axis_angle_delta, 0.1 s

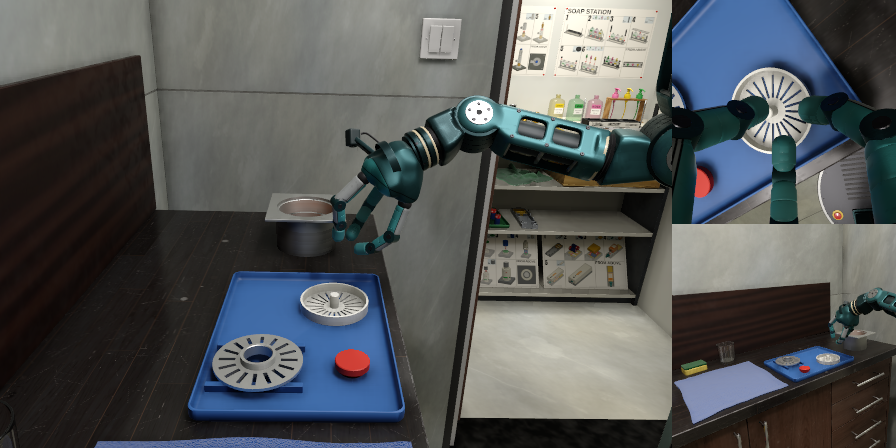R 467 104 107, 46 15 -87, -63 -64 -44, 25, tips 0 -21 152, 18 10 152, -18 10 152. Base. Camera 233 798 421, 33 -87 -37, -93 -36 3

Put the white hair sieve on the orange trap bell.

position: -2.1 2.3 -0.7; rotation: 0.27 -0.83 0.48 5.2; gripper: 2.6; thumb: 0.0 0.0 0.0; index: 0.0 0.1 0.0; middle: -0.1 0.0 0.0
